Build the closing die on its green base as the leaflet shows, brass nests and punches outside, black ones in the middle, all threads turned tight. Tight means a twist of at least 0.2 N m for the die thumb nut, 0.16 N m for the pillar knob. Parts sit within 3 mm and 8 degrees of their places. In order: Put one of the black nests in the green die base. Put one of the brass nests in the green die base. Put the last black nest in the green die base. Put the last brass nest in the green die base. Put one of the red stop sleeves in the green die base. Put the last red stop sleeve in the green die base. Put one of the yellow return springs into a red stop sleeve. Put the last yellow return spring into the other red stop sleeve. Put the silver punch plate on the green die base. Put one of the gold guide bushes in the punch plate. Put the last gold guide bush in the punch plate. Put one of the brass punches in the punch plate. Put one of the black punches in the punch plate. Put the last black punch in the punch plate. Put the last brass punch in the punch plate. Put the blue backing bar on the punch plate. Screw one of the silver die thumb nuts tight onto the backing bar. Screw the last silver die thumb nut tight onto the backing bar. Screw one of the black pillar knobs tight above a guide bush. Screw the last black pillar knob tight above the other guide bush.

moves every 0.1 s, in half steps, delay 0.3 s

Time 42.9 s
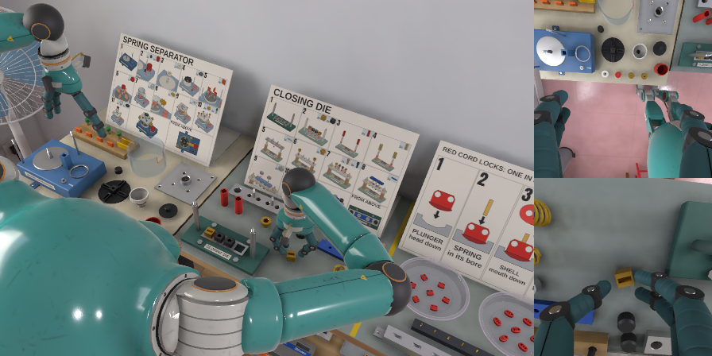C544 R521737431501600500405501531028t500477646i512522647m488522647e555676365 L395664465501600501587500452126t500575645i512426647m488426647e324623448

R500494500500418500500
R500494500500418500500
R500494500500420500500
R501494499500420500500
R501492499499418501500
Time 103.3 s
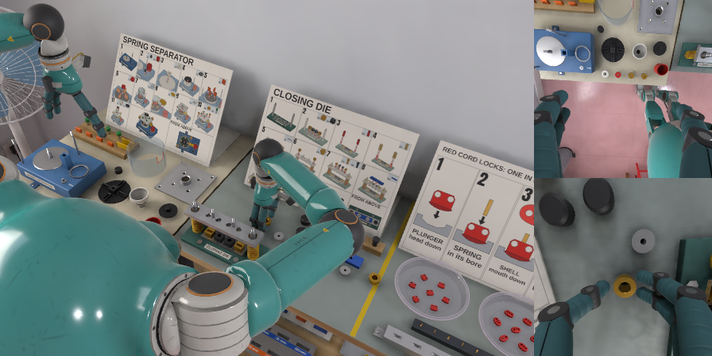C544 R505740458501600500450500414032t500475646i512524647m488524647e538673392 L395664465500600501587500452126t500575645i512426647m488426647e324623448

Rt500506500m500495500
Rt500506500i500494500m500495500
Rt500501500i500494500m500494500
Rt500504499i500497499m500498499
Rt500508497i500495498m500495498
R500502500t500513495i500493497m500493497
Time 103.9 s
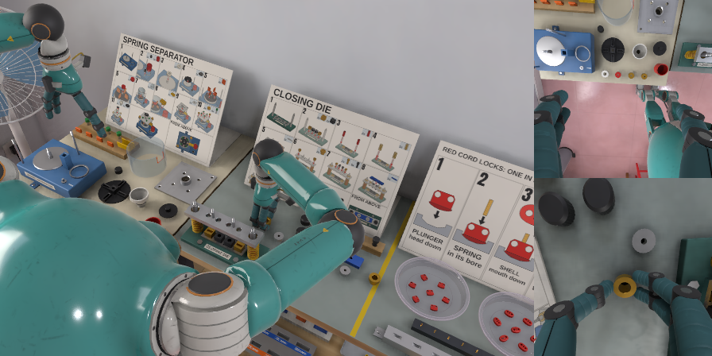C544 R505740458501600500450500414022t500481646i512519647m488520647e538673392 L395664465501600501587500452126t500575645i512426647m488426647e324623448

Ri500492497m500492497
Rt500512495i500491497m500491497
hold
hold
R500478500
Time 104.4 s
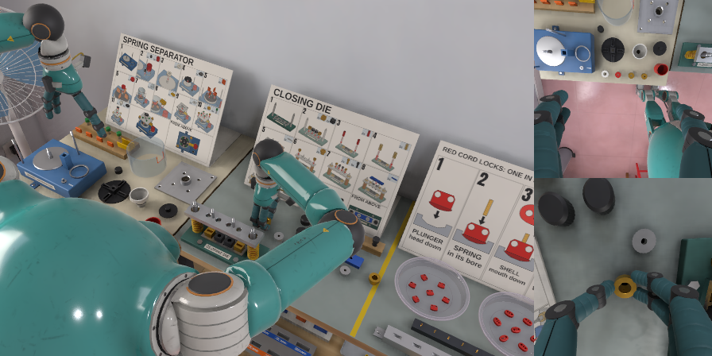C544 R505741458501600500450500414019t500482646i512518647m488519647e538673392 L395664465501600501587500452126t500575645i512426647m488426647e324623448

R499454499
R494426500
R490408499
R480400498
R470406494499500501500
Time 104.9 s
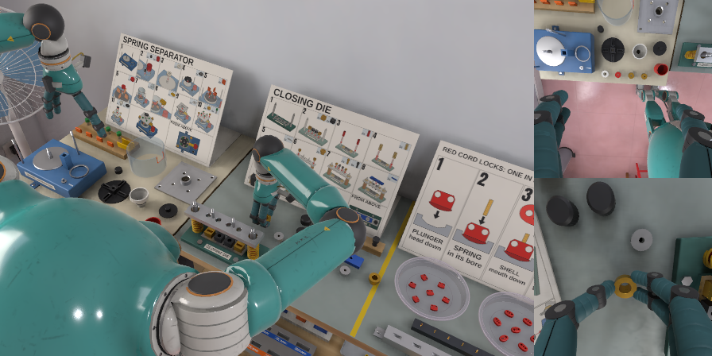C544 R505736458501600500450501413018t500482645i512517647m488519647e539671392 L395664465501600501587500452126t500575645i512426647m488426647e324623448

R457420493
R447436492
R433452489
R423468488
R409484486
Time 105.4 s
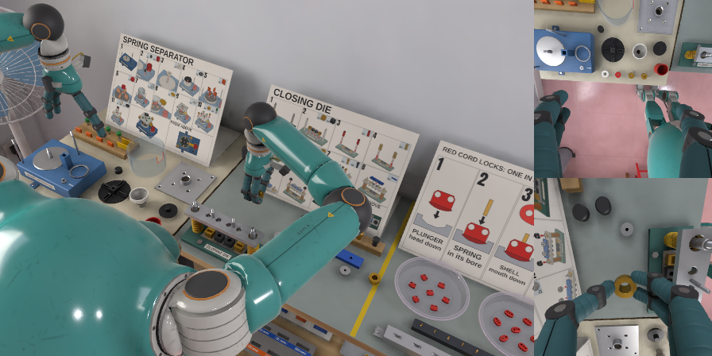C544 R498712457500600500450500414018t500483645i512517647m488519647e539659395 L395664465501600501588500452126t500575645i512426647m488426647e324623448

R398494483
R398502483
R406506486
R429514488
R457518493
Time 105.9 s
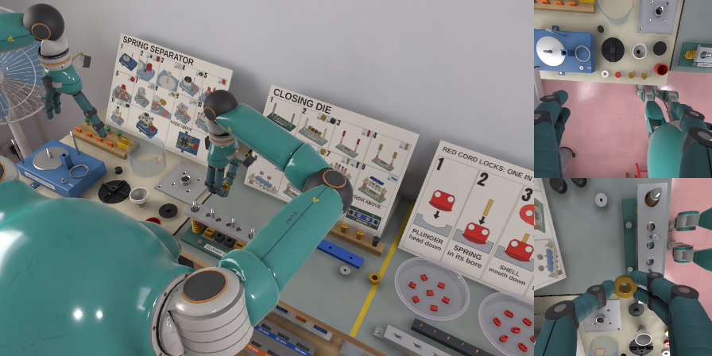C544 R476704453500600500450500414018t500483645i512517647m488519647e529656403 L395664465500600501588500452126t500575645i512426647m488426647e324623448

R481512496
hold
hold
R500506503499498501500
R500512503497498500500
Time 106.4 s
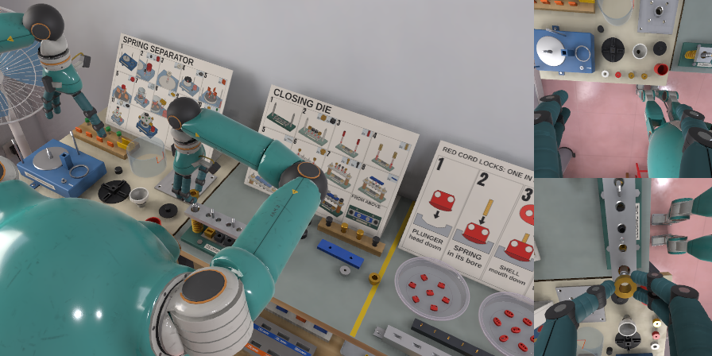C544 R460707451500600500450500414018t500483645i512517647m488519647e520657408 L395664465500600501587500452126t500575645i512426647m488426647e324623448

R500516503496500499500
R501516501496500499500
R500514500496500499500
R500514500
R500516500
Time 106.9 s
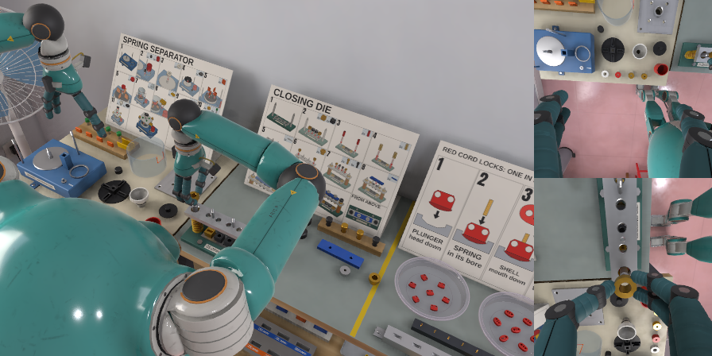C544 R460710451500600498450498413018t500483645i512517647m488519647e519658409 L395664465501600501587500452126t500575645i512426647m488426647e324623448

R500520500
R500524500
R500526500
R500522500
R500514500
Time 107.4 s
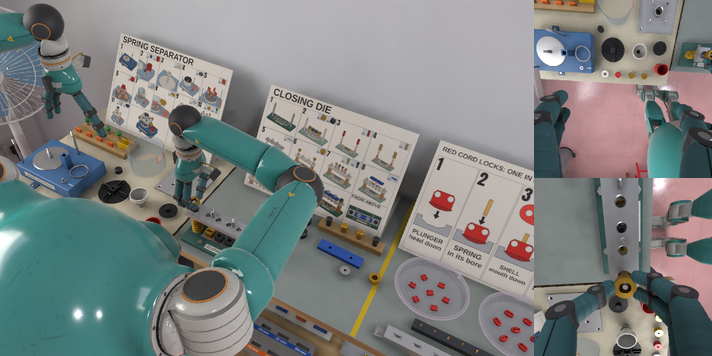C544 R460714451501600496450497413018t500483645i512517647m488519647e519661409 L395664465501600501587500452126t500575645i512426647m488426647e324623448

R500508500
hold
hold
Rt500508498i500493498m500493498
Rt500503499i500498499m500498499
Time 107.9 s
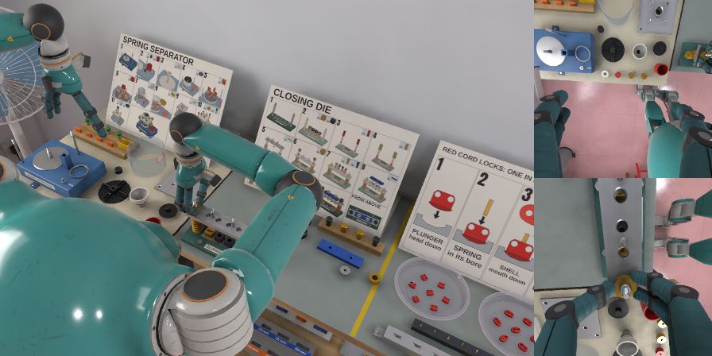C544 R460719451501600496450497413018t500482645i512517647m488519647e519663408 L395664465501600501587500452126t500575645i512426647m488426647e324623448

R500500500t500499500i500501500m500501500
Rt500498499i500502500m500502500
Rt500497499i500503500m500504500
Rt500496500i500504500m500505500
Rt500496500i500504500m500505500
Rm500503500
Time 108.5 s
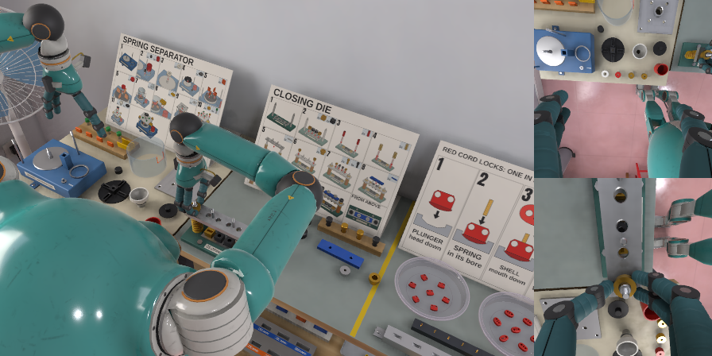C544 R460719451500600496450497413022t500480646i512519647m488520646e519663408 L395664465501600501587500452126t500575645i512426647m488426647e324623448

hold
hold
hold
R501478499t500499500
R506458497m500499500
R527446492
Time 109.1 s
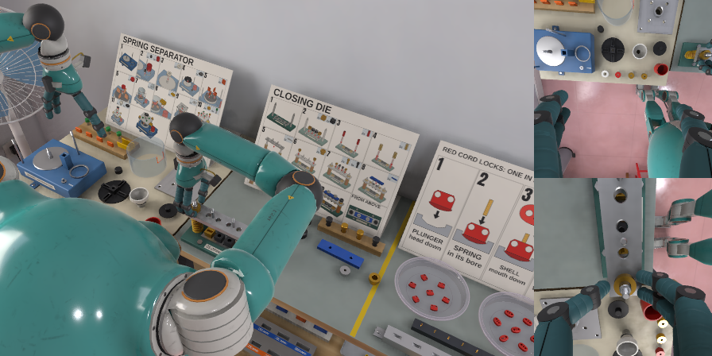C544 R460719451501600496450497413031t500476645i512524647m488525646e519663408 L395664465501600501587500452126t500575645i512426647m488426647e324623448

R552448483
R581464475
R601486466
R611498461
R613500461501500501500
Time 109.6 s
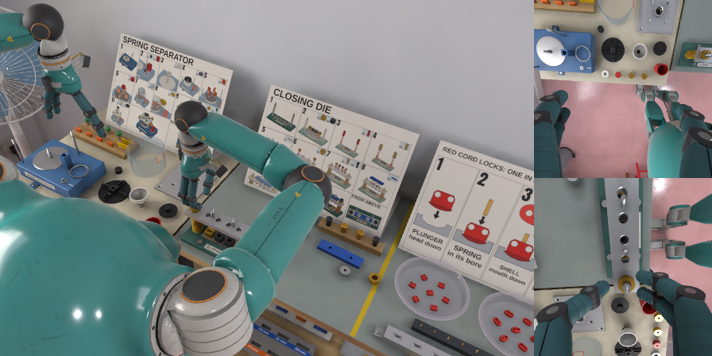C544 R465708449501600497450497413032t500475645i512524647m488524646e524658406 L395664465501600501587500452126t500575645i512426647m488426647e324623448

R615502462
R616500461
R615500460
R616500461500500500500
R615500462
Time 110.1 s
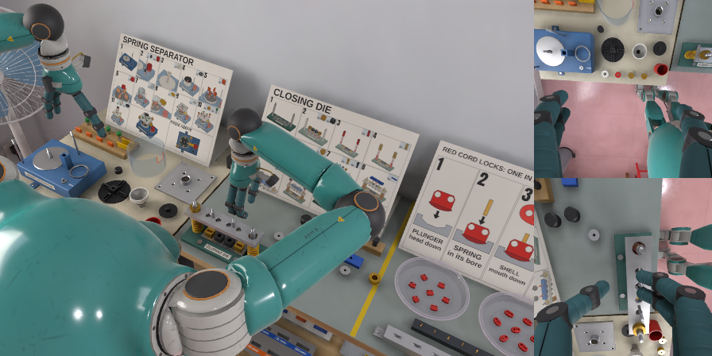C544 R495707439500600498450498413032t500475645i512524647m488524646e546657387 L395664465501600501587500452126t500575645i512426647m488426647e324623448

R613502461
R613506461503500500500
R615510462
R612514463
R605522464
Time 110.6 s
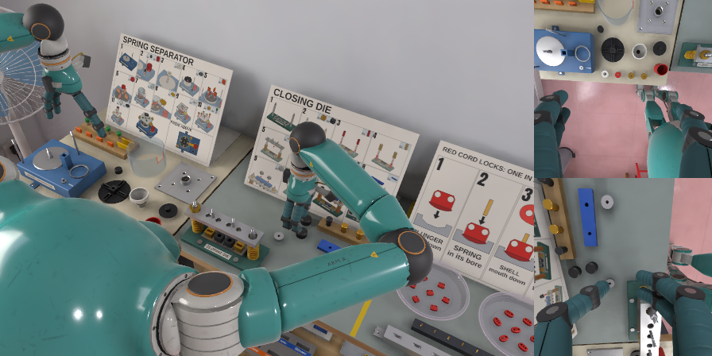C544 R526707429500600498451498413032t500475645i512524647m488524646e559654364 L395664465501600501587500452126t500575645i512426647m488426647e324623448

R597530467
R585538473
R571546477
R560554480501500499500
R545564484
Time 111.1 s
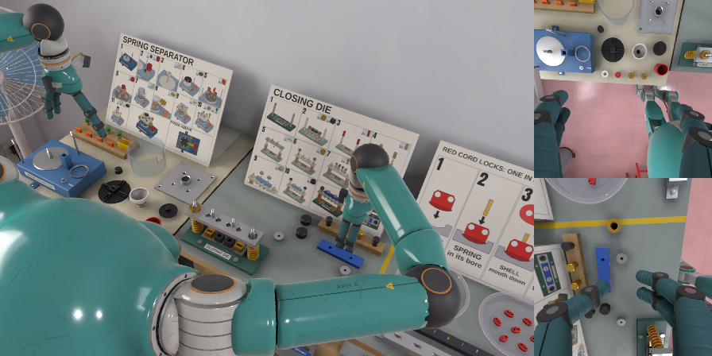C544 R555712419500600499451499413032t500475645i512524647m488524646e563653346 L395664465501600501588500452126t500575645i512426647m488426647e324623448

R532568489
R520562494
R508548497
R503526500
hold
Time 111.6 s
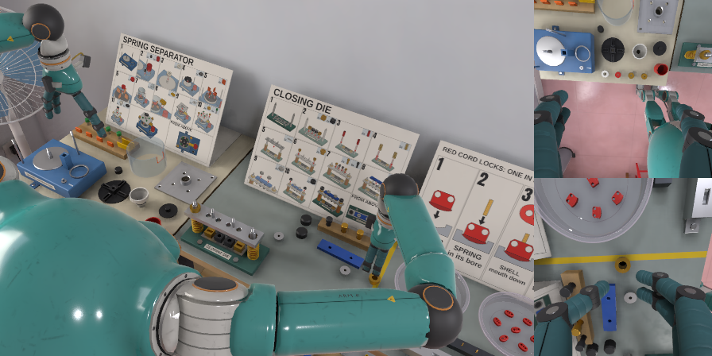C544 R570727414500600499451499413032t500475645i512524647m488524646e564658341 L395664465501600501588500452126t500575645i512426647m488426647e324623448

hold
hold
R500514500501502501500
R499528499
R499532499
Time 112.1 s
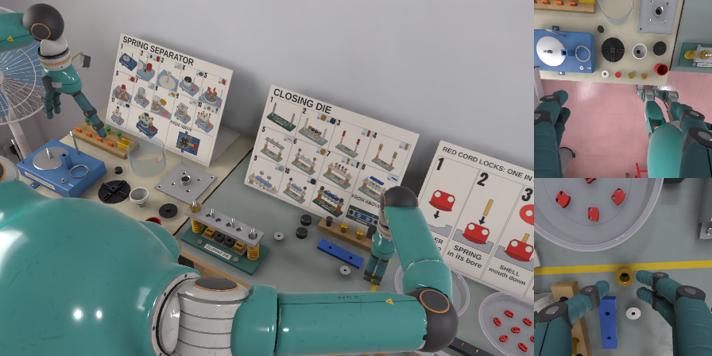C544 R571734414500600500451500413032t500475645i512524647m488524646e563661341 L395664465501600501587500452126t500575645i512426647m488426647e324623448

R500528500
R500518500
hold
hold
Rt500504500i500495499m500496500
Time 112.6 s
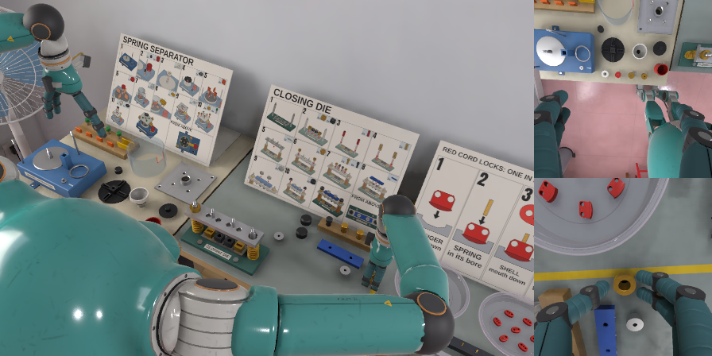C544 R571740414499600500450500413032t500475645i512524647m488524646e563664342 L395664465501600501587500452126t500575645i512426647m488426647e324623448

Ri500494499m500495500
Rt500504500i500494500
Rt500504500i500495500m500495500
Rt500504500i500495500m500495500
Rt500499500i500500499
Rt500499500m500498500
